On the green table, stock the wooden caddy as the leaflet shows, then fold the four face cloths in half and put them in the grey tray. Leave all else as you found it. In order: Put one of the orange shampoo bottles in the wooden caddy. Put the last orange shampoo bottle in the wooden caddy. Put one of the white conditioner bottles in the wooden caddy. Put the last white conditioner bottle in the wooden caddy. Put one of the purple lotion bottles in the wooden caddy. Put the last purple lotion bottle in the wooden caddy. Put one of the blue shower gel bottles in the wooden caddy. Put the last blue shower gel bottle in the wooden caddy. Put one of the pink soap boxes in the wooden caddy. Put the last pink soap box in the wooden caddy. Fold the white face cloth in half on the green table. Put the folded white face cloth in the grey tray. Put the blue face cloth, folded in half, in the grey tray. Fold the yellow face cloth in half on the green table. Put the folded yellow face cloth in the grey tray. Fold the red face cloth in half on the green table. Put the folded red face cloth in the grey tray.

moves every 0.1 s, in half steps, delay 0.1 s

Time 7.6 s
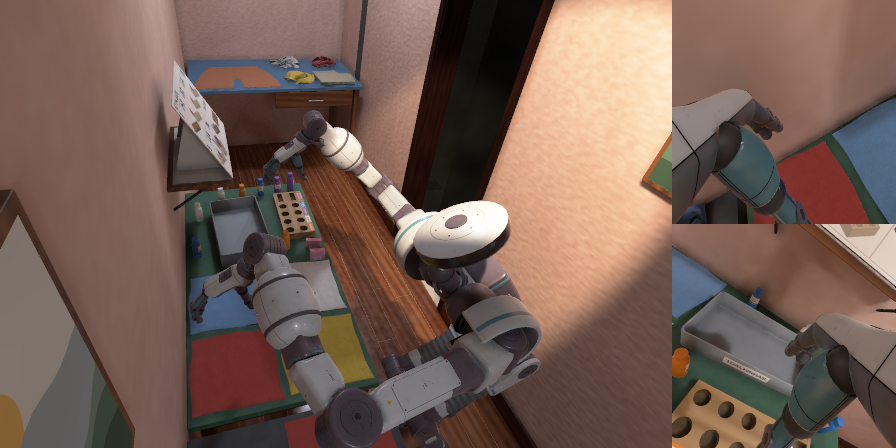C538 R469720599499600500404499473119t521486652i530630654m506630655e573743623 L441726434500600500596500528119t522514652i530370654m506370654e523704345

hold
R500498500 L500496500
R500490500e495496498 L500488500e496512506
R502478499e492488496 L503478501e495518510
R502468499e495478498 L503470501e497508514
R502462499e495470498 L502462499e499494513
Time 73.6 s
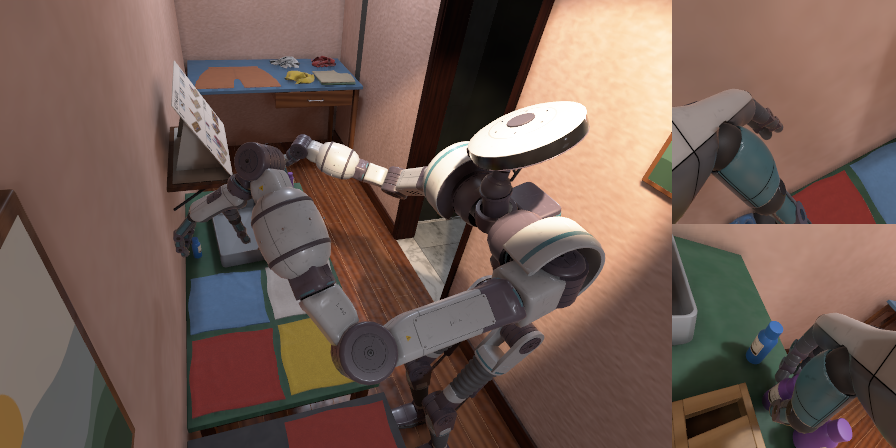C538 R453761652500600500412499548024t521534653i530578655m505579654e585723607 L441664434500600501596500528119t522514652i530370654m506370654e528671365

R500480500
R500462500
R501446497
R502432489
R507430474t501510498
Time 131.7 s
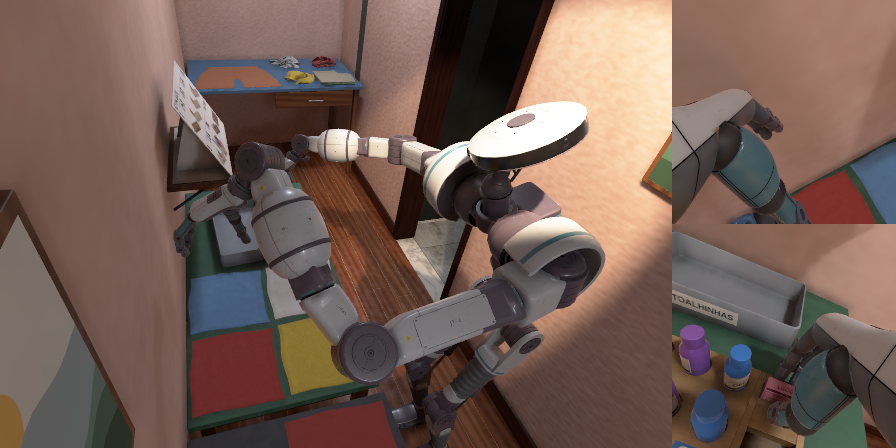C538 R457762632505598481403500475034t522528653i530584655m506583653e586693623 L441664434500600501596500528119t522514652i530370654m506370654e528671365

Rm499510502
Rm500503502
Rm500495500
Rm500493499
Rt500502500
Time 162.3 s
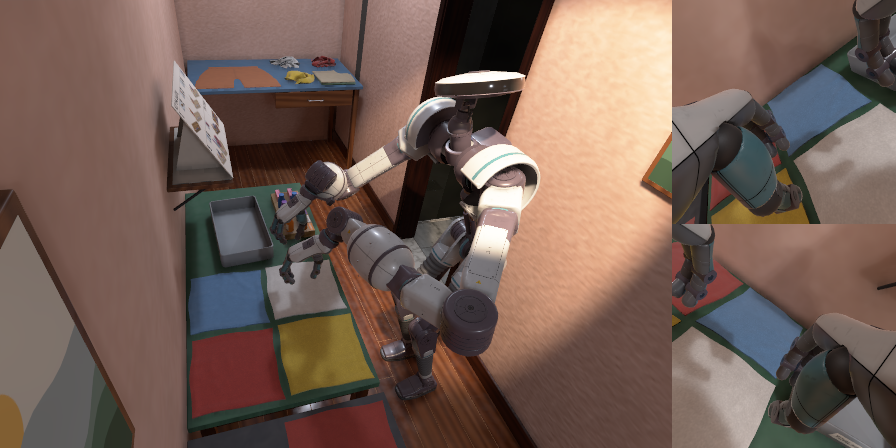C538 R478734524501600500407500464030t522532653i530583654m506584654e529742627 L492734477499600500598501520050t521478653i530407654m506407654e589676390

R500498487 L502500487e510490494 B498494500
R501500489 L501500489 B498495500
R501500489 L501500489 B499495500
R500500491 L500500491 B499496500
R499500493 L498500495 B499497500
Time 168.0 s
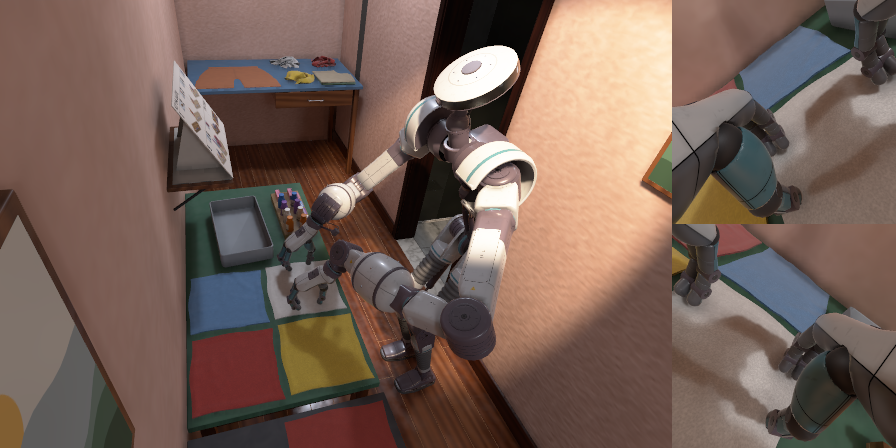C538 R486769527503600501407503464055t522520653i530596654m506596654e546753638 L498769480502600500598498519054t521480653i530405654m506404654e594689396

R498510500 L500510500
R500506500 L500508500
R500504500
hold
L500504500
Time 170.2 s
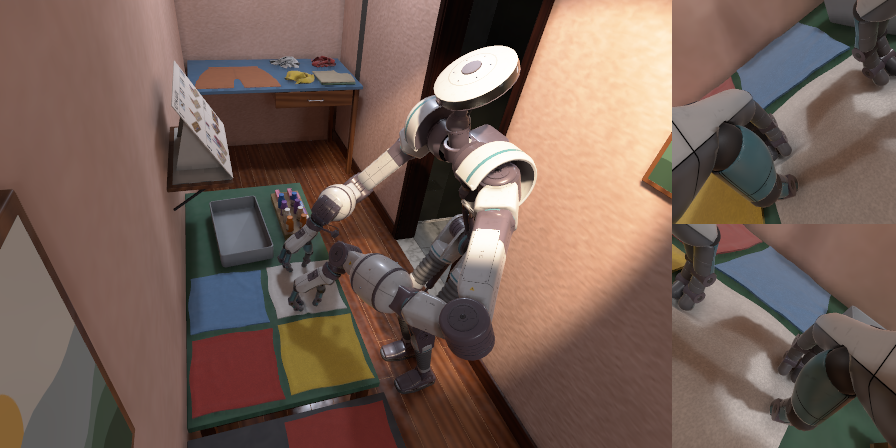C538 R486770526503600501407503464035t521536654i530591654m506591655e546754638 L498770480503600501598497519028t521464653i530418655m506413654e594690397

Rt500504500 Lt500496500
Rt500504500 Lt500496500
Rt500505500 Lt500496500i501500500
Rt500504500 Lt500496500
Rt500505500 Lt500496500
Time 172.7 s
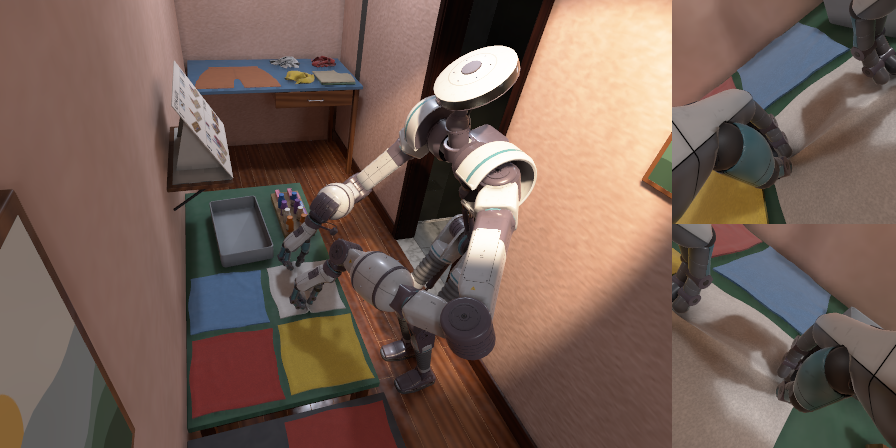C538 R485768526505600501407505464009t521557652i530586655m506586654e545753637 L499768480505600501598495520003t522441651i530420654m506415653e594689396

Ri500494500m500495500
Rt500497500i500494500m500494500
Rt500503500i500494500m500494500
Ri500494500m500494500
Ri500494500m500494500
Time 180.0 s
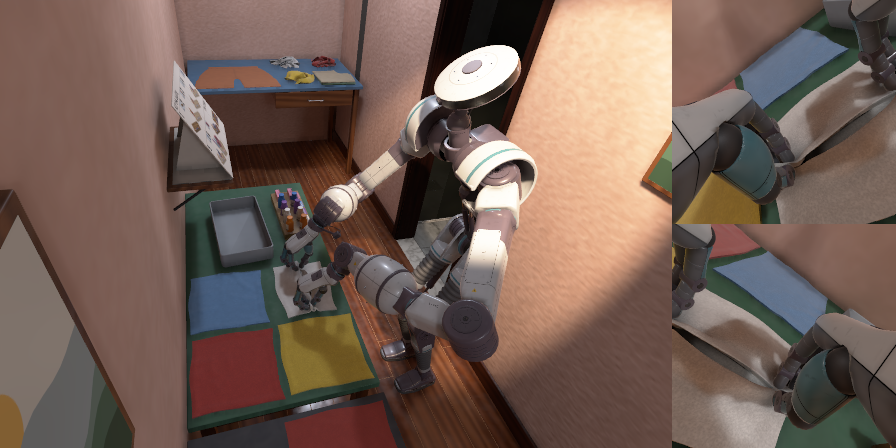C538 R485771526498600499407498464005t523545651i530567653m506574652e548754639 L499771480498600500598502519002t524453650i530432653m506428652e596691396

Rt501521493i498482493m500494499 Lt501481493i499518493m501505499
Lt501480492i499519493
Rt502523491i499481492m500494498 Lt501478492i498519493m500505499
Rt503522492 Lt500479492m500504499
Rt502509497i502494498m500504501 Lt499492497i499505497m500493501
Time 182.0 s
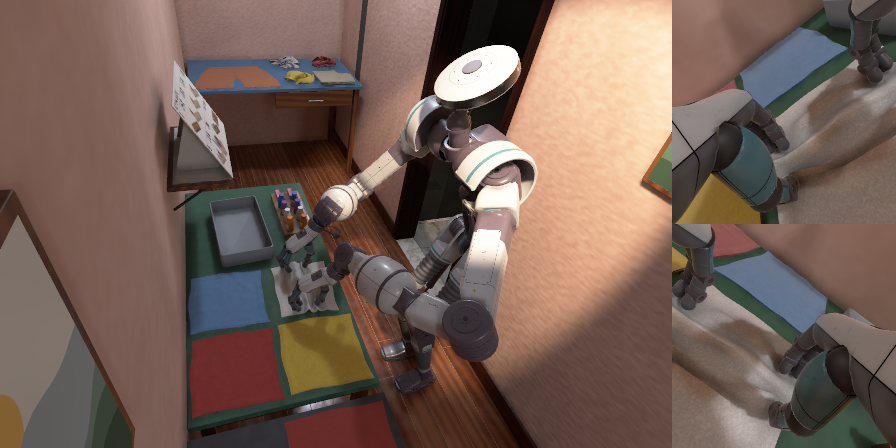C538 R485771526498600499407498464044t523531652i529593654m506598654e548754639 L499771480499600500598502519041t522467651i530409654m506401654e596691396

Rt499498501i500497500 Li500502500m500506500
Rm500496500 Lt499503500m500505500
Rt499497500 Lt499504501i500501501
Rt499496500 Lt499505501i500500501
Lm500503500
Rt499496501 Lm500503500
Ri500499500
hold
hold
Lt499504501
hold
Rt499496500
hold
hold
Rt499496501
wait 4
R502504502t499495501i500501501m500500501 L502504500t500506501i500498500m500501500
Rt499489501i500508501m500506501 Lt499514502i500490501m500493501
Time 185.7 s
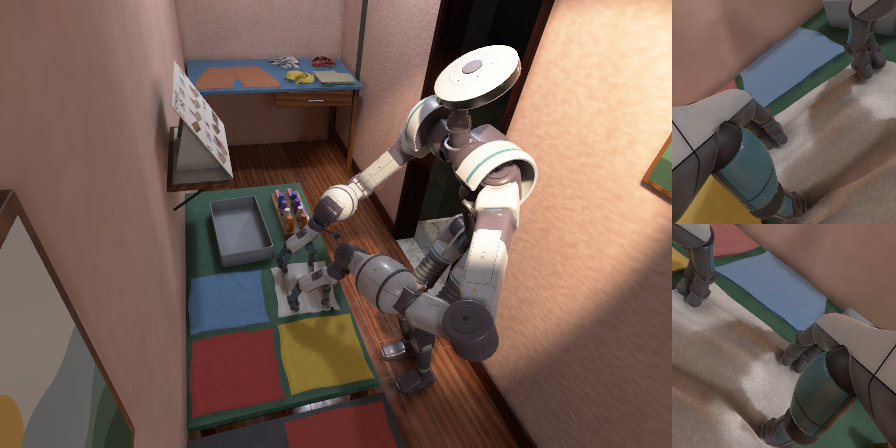C538 R485770526498600499407498464078t522510653i530609655m506610654e548754639 L500770480499600500598501519074t522488654i529395655m506391654e596691396

Rt500503500m500496500 Lt499500500
Rm500496500
Rt500501500 Lt500501500i501500500m500501500
R500502500t500501500 L500502498
R500500500t500500501 L502500498
R502496498t500499500 L502496500
R502490498i501500500e492496500 L502492500
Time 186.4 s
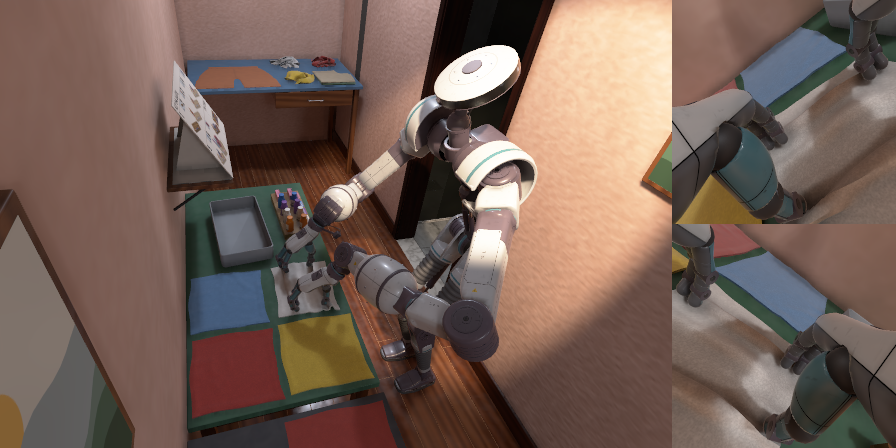C538 R485770526498600499407498464070t522514653i529605655m506606654e548754639 L500770480499600500598501520075t522489654i530395655m506392654e597691396

R502490498e490496500 L502490500
R500492498 L502492500
Rt500498500 Lt499504499i500496499m500498500
Rt500494500i500504500m500503500 Lt499505499i500495499m500497500
Lt500504500
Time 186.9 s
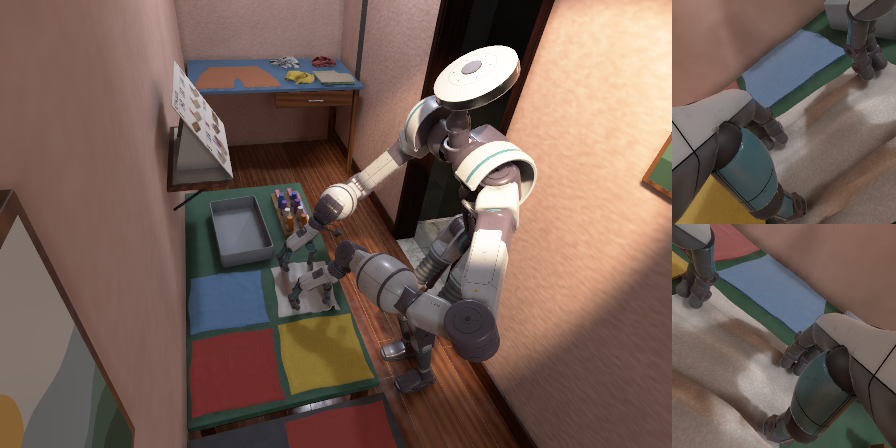C538 R486768526499600499407498464071t521513653i530604655m506605654e547753639 L500768480499600500598501520076t522490653i530394655m506392654e597690396

hold
hold
Rt500502500m500499500 Lt500498500i500503500m500501500
Rt500506500i499496500m500495500 Lt500494500i500506500m500505500
Rt500509500i499493500m500492500 Lt500491500i500509500m500508500
Rt500510500i500490500m500490500 Lt500490500i500510500m500510500
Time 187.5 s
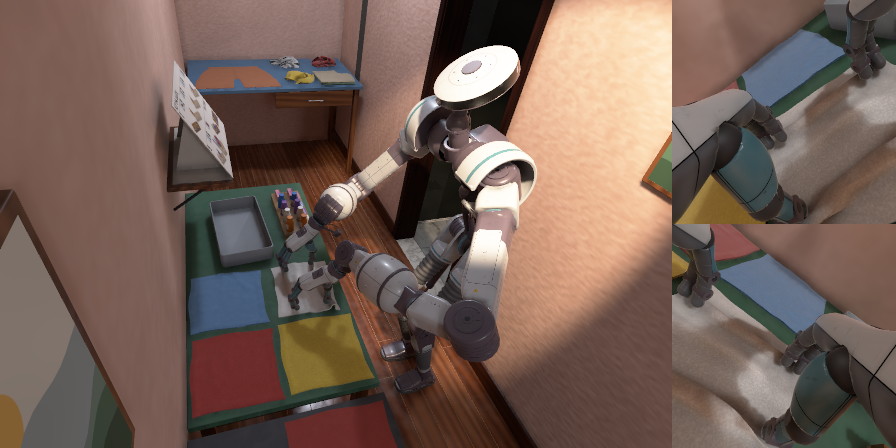C538 R486768526499600499407499464076t521510653i530607655m506606654e547753639 L500768480499600500598501519079t522492653i530393654m506392654e597690396

Rt500511500i500490500m500490500 Lt500489500i500511500m500510500
Rt500510500i500490500m500489500 Lt500490500i500511500m500511500
Rt500509500i500489500m500490500 Lt500491500i500510500m500511500
Rt500502500i500494500m500495500 Lt500491500i500504500m500505500
Rt500502500i500495500m500497500 Lt500498500i500503500m500504500
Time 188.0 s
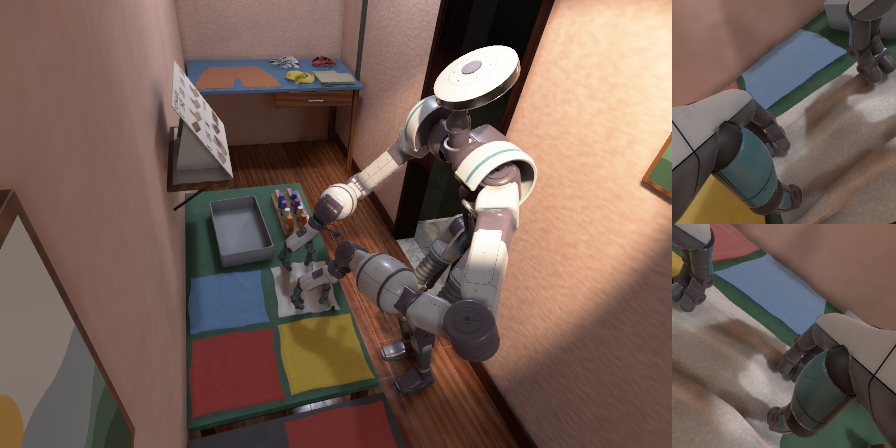C538 R486768526499600499407499464041t522527653i530589655m506588654e547753639 L500768480499600500598501519044t522475653i530412654m506410654e597690396

Rm500499500 Lt500497500m500503500
Rt501511498i500491498m500496499 Lt500498499m500502500
Rt500501500i500500499m500499500 Lt499500500i500499500
Rt499500500i500502500 Lt499500500i500499500
Rt499497501 Lt500494499i500503499m500502499
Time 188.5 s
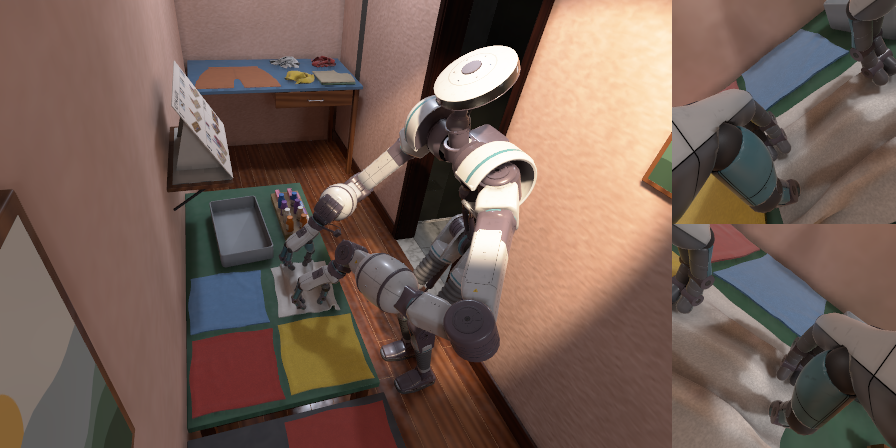C538 R486768526499600499407499464030t522533652i530582654m506585654e547753639 L500768480499600500598501519038t522471653i530413654m506413654e597690396

Rm500501500 Lt500498500i500501500m500501500
Lt500496499i500501500m500501500
Lt500502501i500498501m500499501
Li500500501
R500502500
R500504500 L500502500
R502506500 L500506500
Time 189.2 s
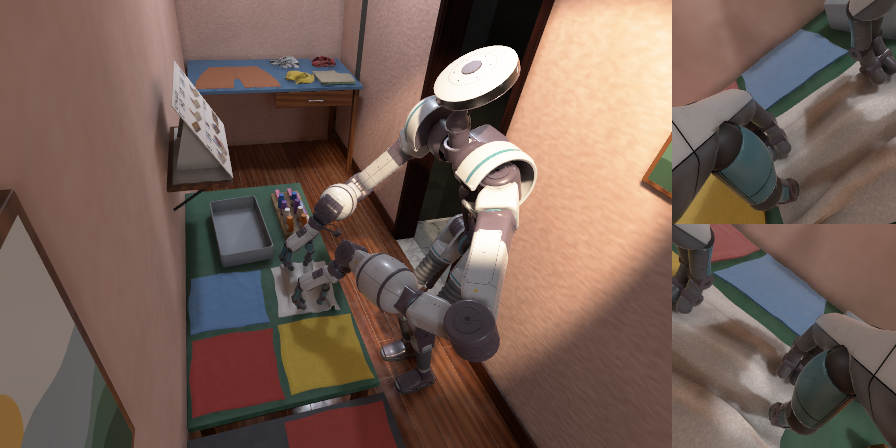C538 R486768526499600499407499464036t521530653i530586654m506586654e547753639 L500768480499600500598501519036t521470654i530413655m506413655e597690396

R502508500 L500510500
R500510500 L500510500
R500510500 L500510500
R500508500
L500506498m500501500
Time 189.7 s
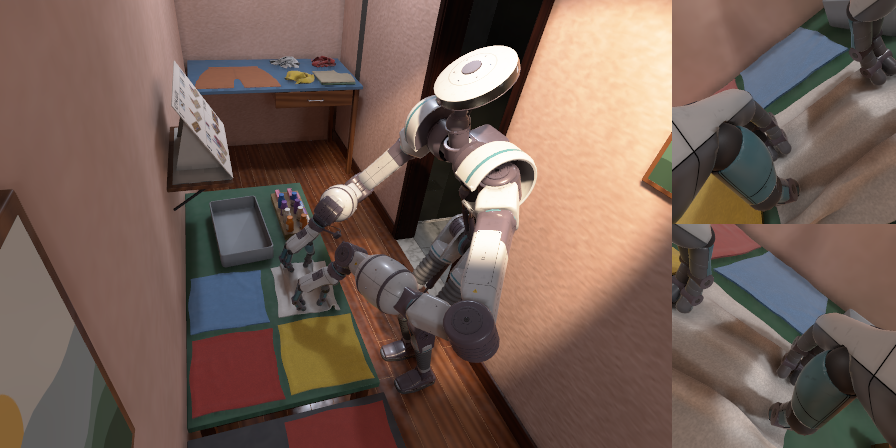C538 R486770526499600499407499464036t521530653i530586654m506586654e548754639 L500770480499600500598501519036t521470654i530414655m506413655e597691396

R500506500 L500508498
hold
Lt500500499i499500499
Rm499500500
Rt500502499 Lt500498500i500502500m500502500
Rt500505500i500496500m500496500 Lt500496500i500503500m500505499
Li500504500
Ri500495500m500495500 Lt500495500i500505500m500505500
Rt500500499i500495500m500495500 Lt500495500m500504500
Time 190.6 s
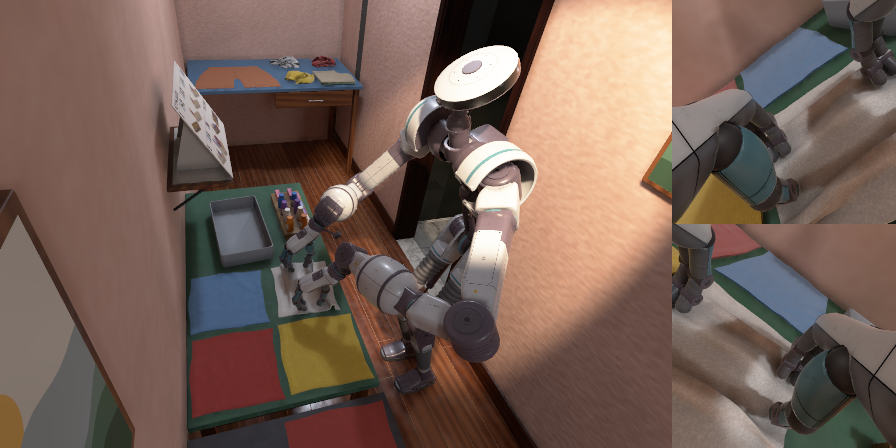C538 R486770526499600499407499464033t521531654i530584655m506584654e548754639 L500770480499600500598501519033t521470653i530416654m506417654e597691396

Ri500495500m500495500 Lt500495500i500505500m500505500
Ri500494500m500495500 Lt500499500i500506500m500505500
Ri500493500m500494500 Li500506500m500505500
Ri500493499m500494499 Li500507500m500505500
Rt501500500i500496499m500494499 Li500508499m500506499
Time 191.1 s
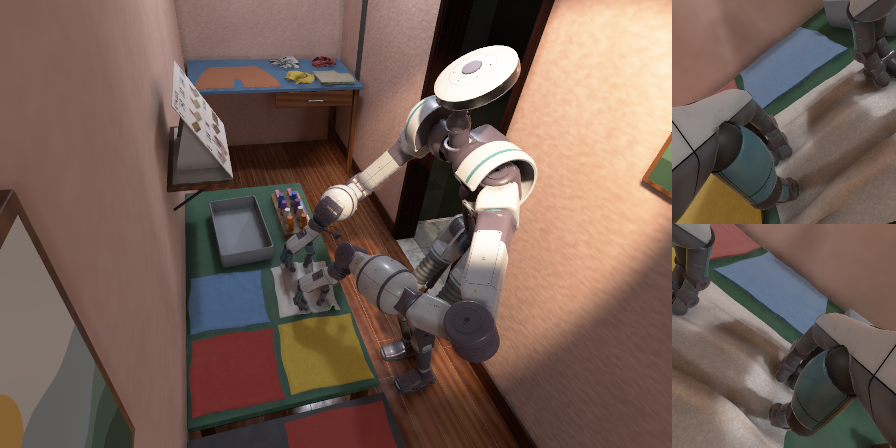C538 R486770526498600499407498464028t521529653i530579656m506578655e548754639 L500770480499600500598501519028t521470654i530421656m506423655e597691396

Rm500494499 Li500504499m500506500
Rm500495500 Lm500506500
Rm500495500 Lm500505500
Rm500495500 Lm500506499
Rt500503500i500497499m500498499 Lm500507499
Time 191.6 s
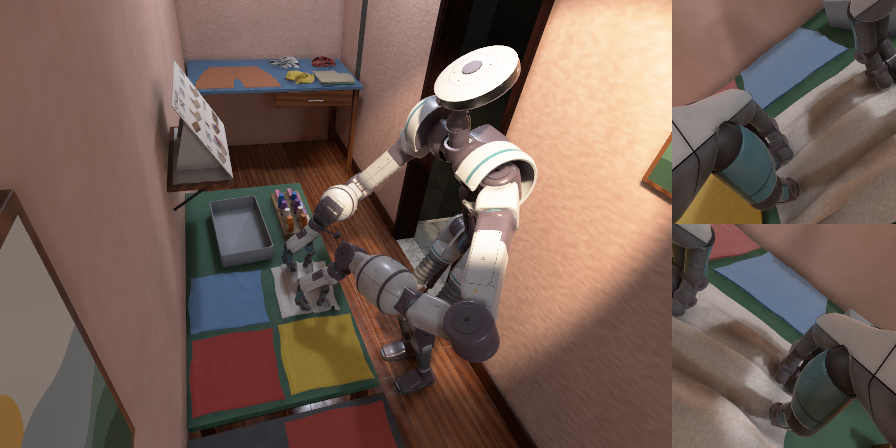C538 R486770526498600499407498464024t521530653i530577655m505572655e548754639 L500770480499600500598501519023t521470654i530424655m506429655e597691396

Rt501514497i500490497m501495497
Rt502525494i500484495m501492496 Lm500506500
R500506500t503529492i500482494m501490496 Lt501487497i500506498m500503498
Ri499487495m500492497 Lt502475494i500513496m501506496
Rt502517494i499488495m500493498 Lt503467490i500518493m501509495
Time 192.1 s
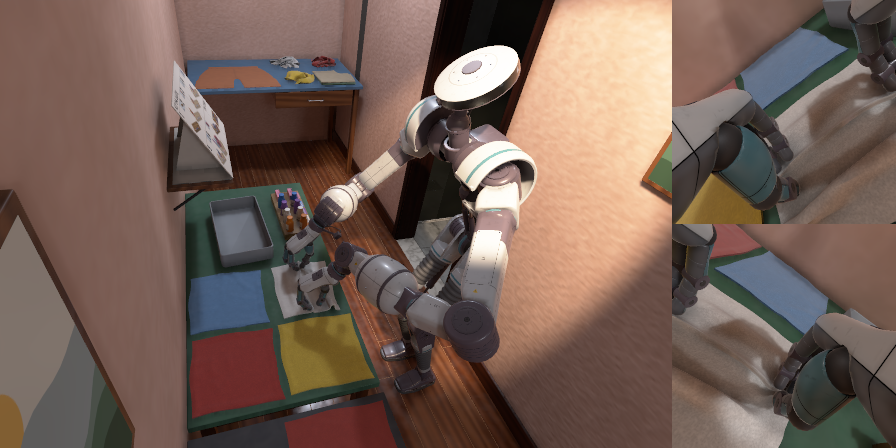C538 R486771526499600499407498464000t523545650i530566652m506565652e548754639 L500770480499600500598501519016t521468653i530427654m505435655e597691396

Rt502518494i499486495m500493498
Rt502519494m500493498 L500504500i499513495m500508496
Rt502520493i500484494m501492497 Lt502479492i499514495m501509496
Rt502521492i500483493m501491497 Lt502478492
Rt502522492 Li499515494m501510496
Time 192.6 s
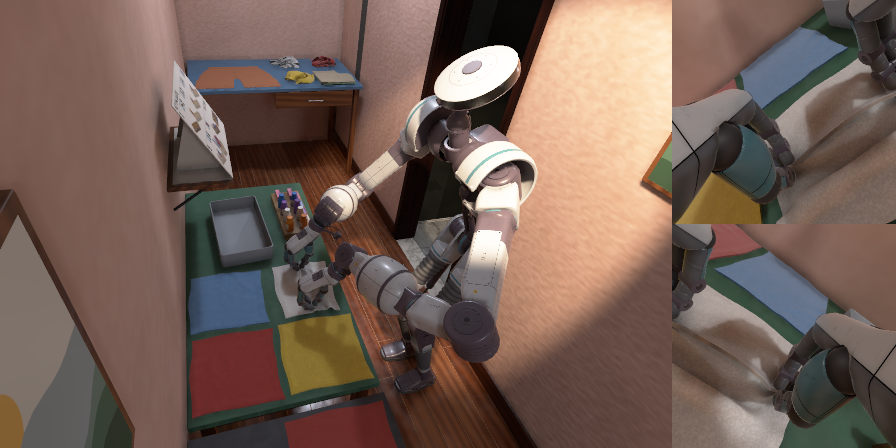C538 R486771526499600499407498464000t522546651i529565653m506562653e548754639 L500771480499600500598501519000t522455651i530434653m506438653e597692396

Ri499483493 Lt502477491i499515494
Rt502524491i498483493m500492496 Lt502476491i499516494m500510496
Ri498482493 Lm501510496
Rm501492497 Li500516493
Rt502525491i500481492 Lt503474490i501517493
hold
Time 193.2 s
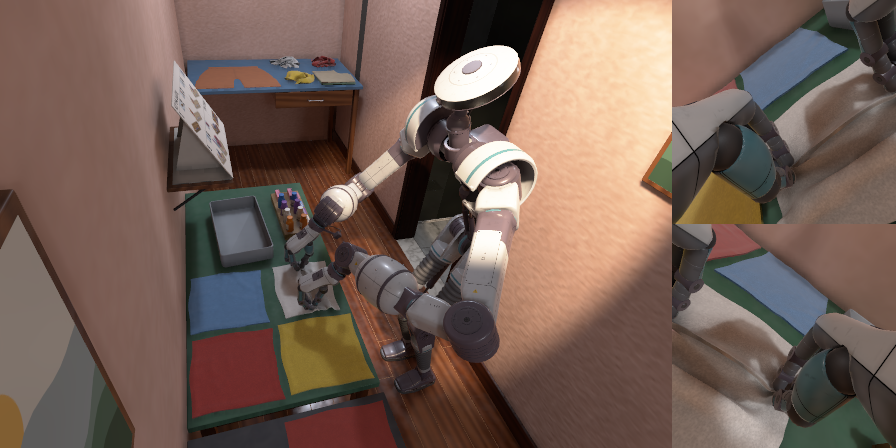C538 R486770526499600499407498464000t524545652i531563654m506558653e548754639 L500770480498600500598502519000t521455652i528435653m506440654e597691396

Rt501525490m501493496
Rt501525490i494485493 Lt503473490
Rt501525490
hold
Ri495485493 Li498517492
hold
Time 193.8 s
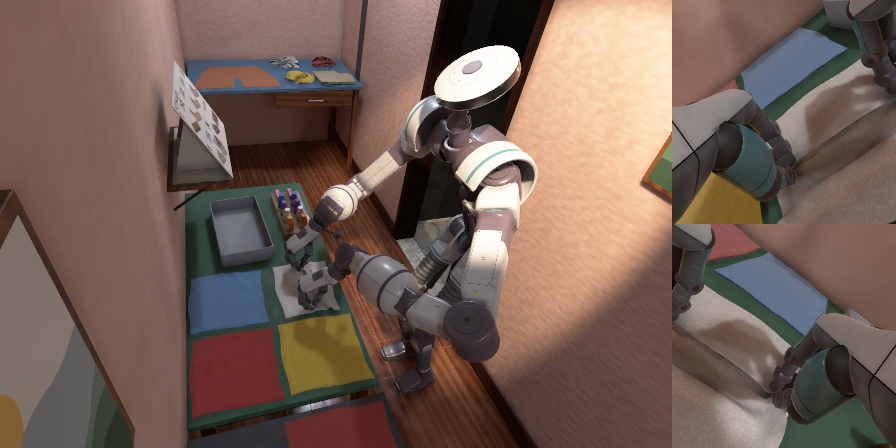C538 R486770526499600499407498464000t523548651i534559653m507559654e548754639 L500770480498600500598502519000t523455652i531435654m506440654e597691396

R498506502 L500504500i499518492
R498502502i501483493 L500498498
R498490502 L500488498e501488496
R500478502i500483492 L500476500t503473489e499482496
R500470502t503523491 L500468500m501509495e499482496
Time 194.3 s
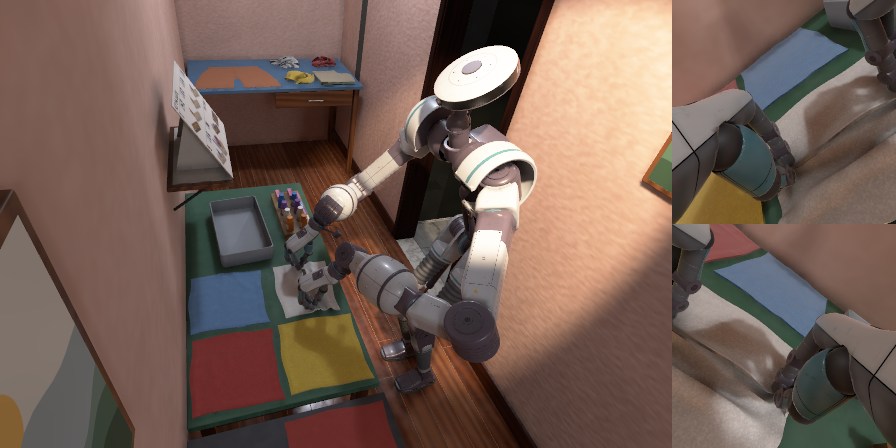C538 R486769526499600499407499464000t521549651i532559654m507556652e547754639 L500769480499600500598501519000t522454652i529436654m506441654e597691396

R500468500 L502468500t503479491e501486496
R500474498 L502476500m500505497e501490496
R500482500m500496498 L498484500e498492498
R500494500 L500494500
Lm501500498
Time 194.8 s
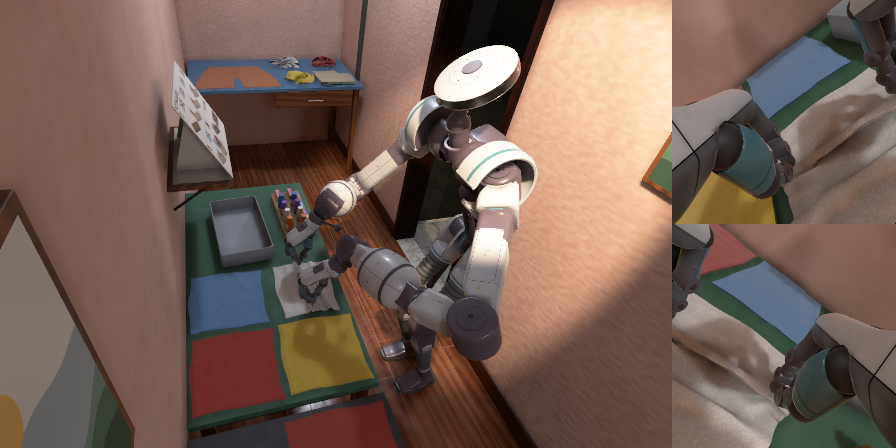C538 R486762526499600499407498464000t522550651i533560654m507555652e544752638 L500762480499600500598501519000t521449651i529437653m506445652e597687395

Ri496486493m500500498
Lt503481492i500515493
Ri495488494m500499498 Lt502487494i500511495m500500499
R500502500t501511495i494494496m499504500 L500504500t501495497i500504498m499494501
R500506500t499489501i496512500m499519503 L500506500t499513501i500487502m499483504
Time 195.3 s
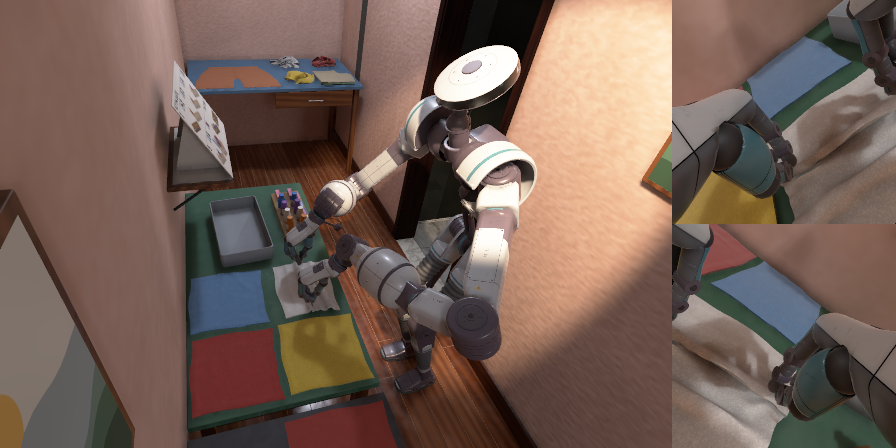C538 R486761526499600499407499464000t521553650i533561654m506558652e544752637 L500761480499600500598501519000t522448650i531437654m506442652e597687395

R500508500t500475502i500528502m499531503 L500508500t499528502i502470503m499470504
R500510500t501472503i501528502m499527504 L500510500t499528502i500478501m500477501
R500512500t500479502i500520501m500516501 L500510502t500518501i499483499m500485499
R502512500 L498510502t500506501m500492500
R500510500t500496500i499502499 L498512500i499496500m500495500
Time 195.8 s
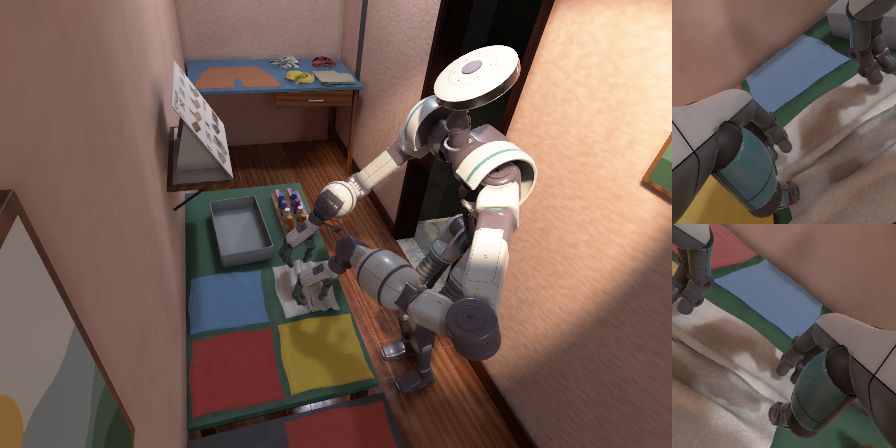C538 R486764526499600499407499464043t521527653i532591656m505590656e545753638 L500764480499600500598501519044t521476652i531411655m506412654e597688395

R500510500 L500512500m500498500
R500512498 L500512500
R500512498t501501500i499499499m500500499 L500510502t500499500
R500510500i499499500 L500510502t501499500i499501499
R500506500
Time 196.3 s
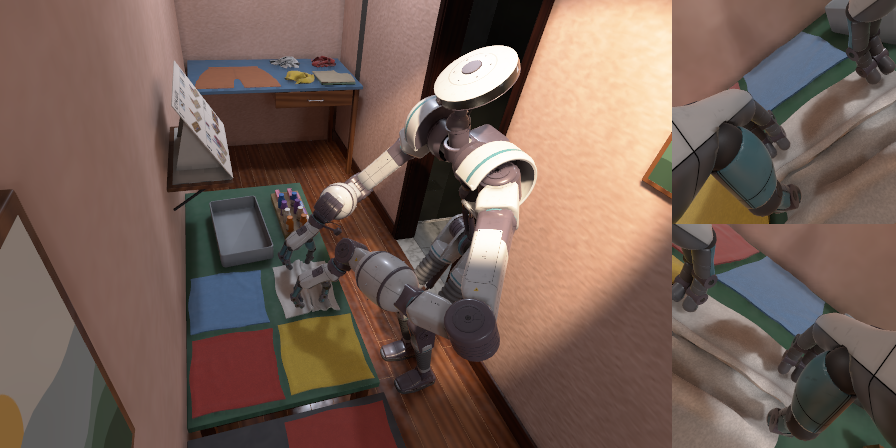C538 R486766526499600499407499464049t521523653i530592654m505593655e546753638 L500766480499600500598501520050t521477653i530407655m505407655e597690395

R500504500 L500504500i500501500
hold
hold
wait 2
R500502500 L502502500
R500504500 L502504500
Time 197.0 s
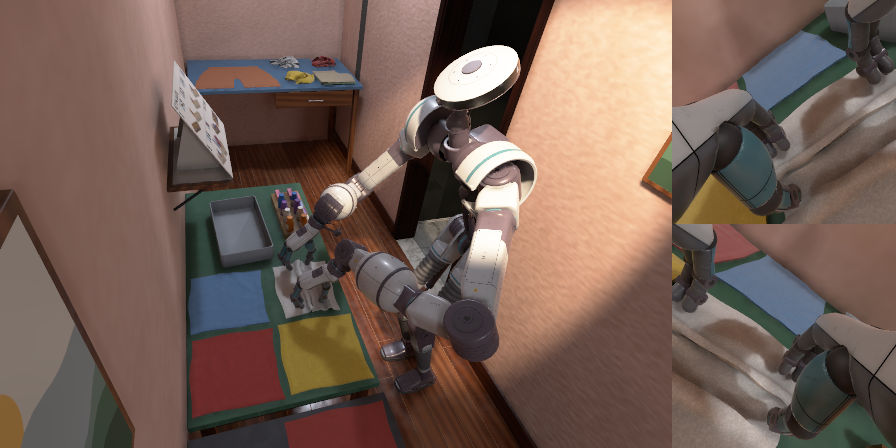C538 R486767526499600499407499464048t521524653i530592655m505593654e547753638 L500767481499600500598501519048t521477653i530408655m505407655e597690396

R500510500 L500508500
R500512500 L498512500
R502514500 L500514500
R502514500 L500512500
R500510500 L500510500
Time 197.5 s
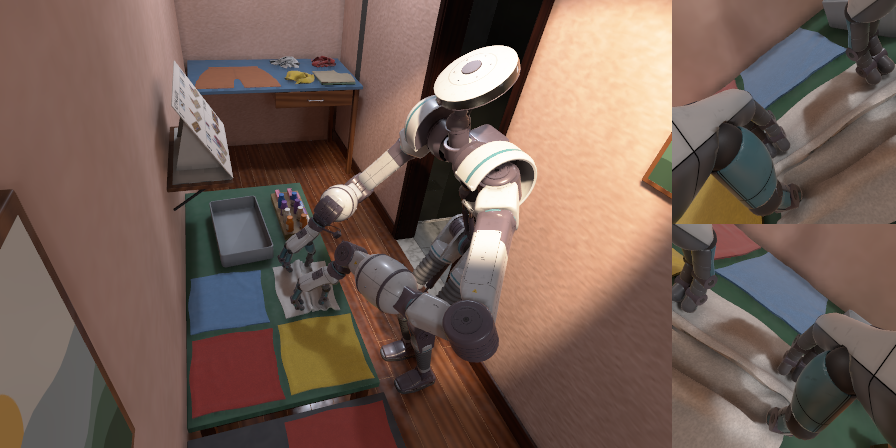C538 R486770526499600499407499464048t521524653i530592655m505593654e548754639 L500770481499600500598501519048t522477653i530408655m505407655e597691396

R500506500 L500508500
Lt500499500
Ri500501500m501499501
Rt500499501 Li500499500m501500500
hold
Rt500501501i500498500m500498500 Lt500498500i500502500m500502500
Rt500504500i500495500m500494500 Lt500495500i500505500m500505500
Rt500506500i500495500
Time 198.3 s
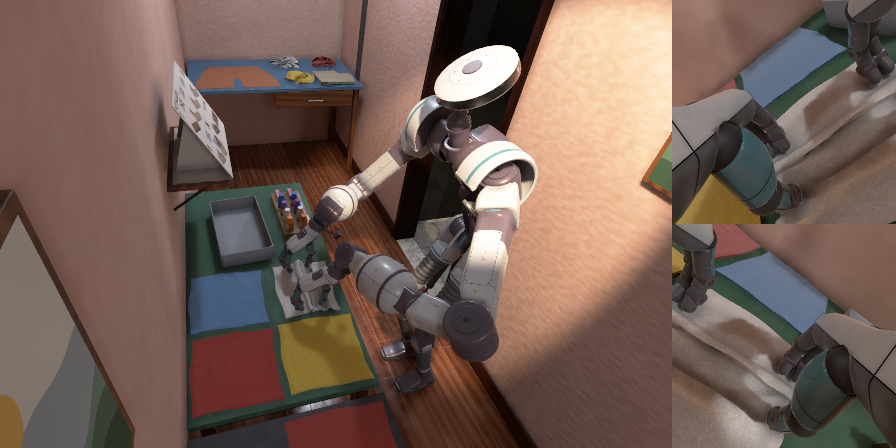C538 R486770526499600499407498464047t521525654i530591655m506592655e548754639 L500770481499600500598501520048t521477653i530409655m506408654e597692396

Ri500494500m500494500 Li500506500m500505500
Rt500502499i500494500m500493499 Lt500501500i500506500m500505500
Ri500494500m500493499 Li500507500m500505500
Ri500494499m500493499 Li500507500m500506500
Rt500501500i500493500m500494500 Li500508499m500506499
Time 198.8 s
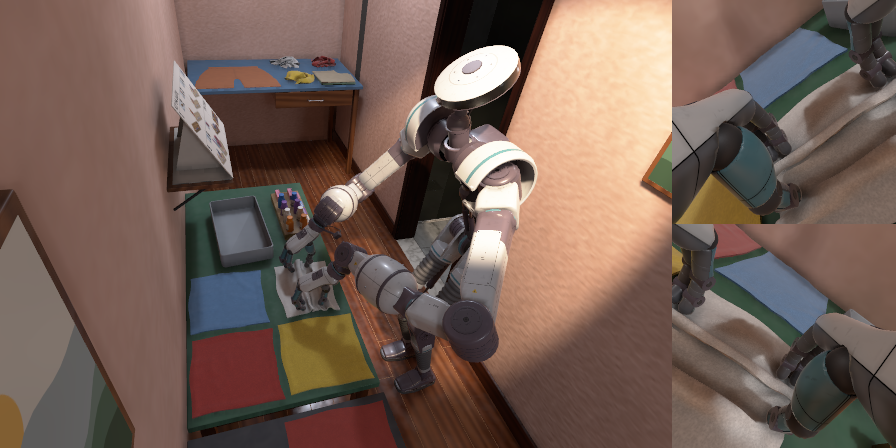C538 R486770526499600499407499464039t521524653i530584655m506585655e548754639 L500770481499600500598502519042t521477653i530415655m506414655e596692396

Rm500494500 Li500509499m500506499
Ri500494500m500498500 Li500508499m500506500
Ri500492499m500500499 Li500507499m500505500
Ri500492499m500500499 Li500507499m500505500
Ri500492500 Li500506500m500506500
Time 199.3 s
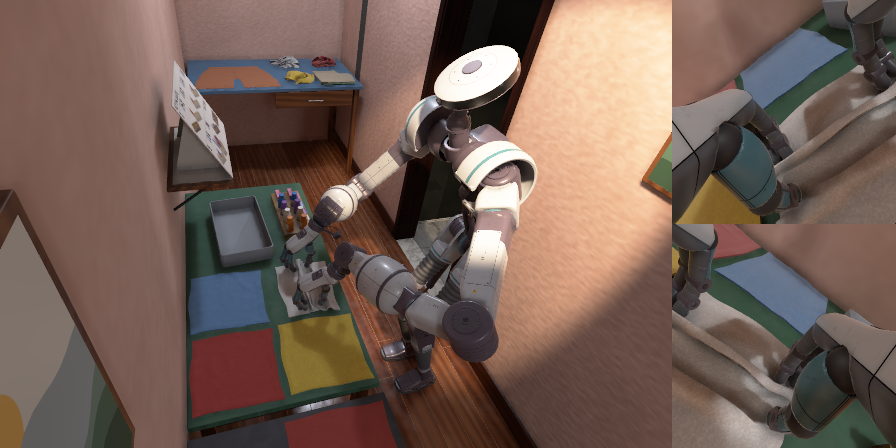C538 R486770526499600499407498464034t521524653i530576655m506582655e548754639 L500770481498600500598502519034t521477653i530424655m506421655e597692396

Ri500493499 Li500505500m500506500
Rt500508499i500494498m500498500 Li500506500m500507499
R502508500t501520496i499487495m500494498 Li500507499m500501499
Rt502530493i499483493m500491497 Li500508499
Rt503529492i499482493m500491497 Lt501492499i499506498m500503499
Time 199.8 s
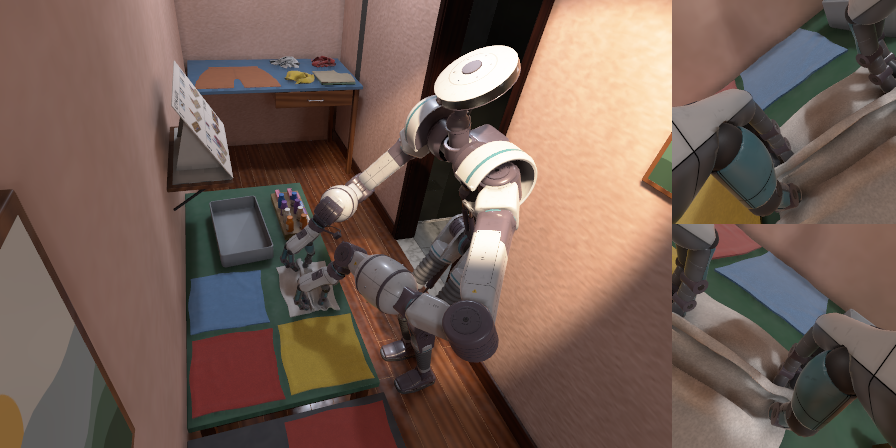C538 R486771526499600499407499464016t522535652i529566653m506578653e548754639 L500770481498600500598502519028t521477653i530430656m506425655e596692396

Ri500485494m500493498 Lt502481497i499512495m500507498
Rt503521494i500484494m500495499 Lt503470493i499517492m501511496
Rt503521493i499483493m500495499 Lt503471492i499517492m501510496
Rt503522493i498481493m501495500 Lt502477493i499516493m500508497
Rt504523492i500480492m501495499 Lt502478493i499517493
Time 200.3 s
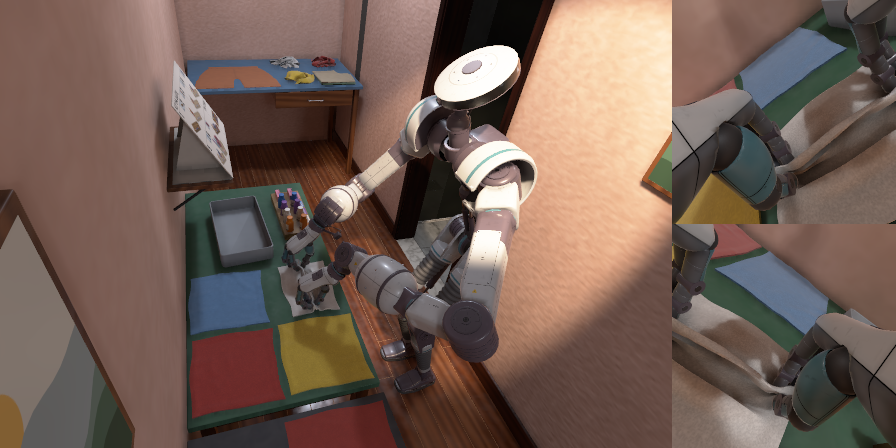C538 R486771525499600499407498464005t520541651i527565654m506569651e548754639 L500771481499600500598501519005t522462651i530438653m506436651e597692396

Rt505525492i503479492m500495499 Lt502477493i498518493m500505499
Rt506526491i503479492m500494498 Lt502476493i497519493m501506499
Rt505527491i502479491 Lt502474492i496519492m501506499
Rt504528490i497479491m500494498 Lt502472491i498519491m500507498
Rm500494498 Lt503471490m500507498
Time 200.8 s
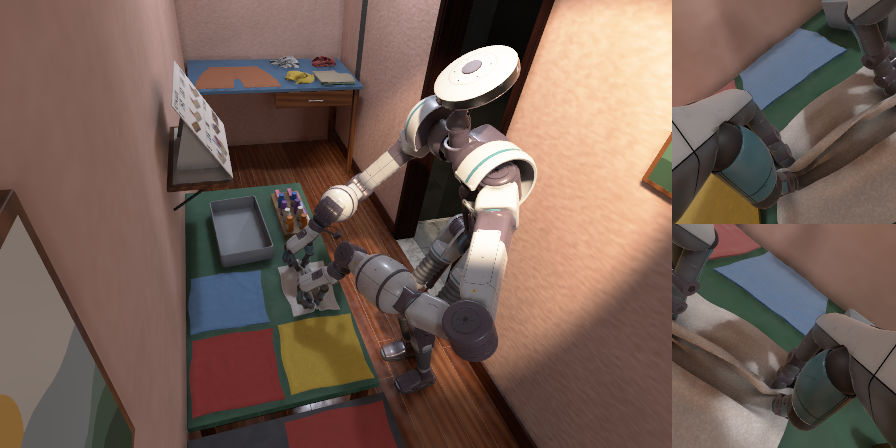C538 R486771526499600499407498464004t520540652i530562654m506567652e548754639 L500770481499600500598501519002t522463652i530440654m506440652e596692396

Rt504529490 Lt502470490
Rt504531490i497481491m501493498
Lm501506497
R500502500 L503504496t503470490m501507497
R498496500t504531489m500493497 L501498496e498492498
R498486502 L501488496e499486496
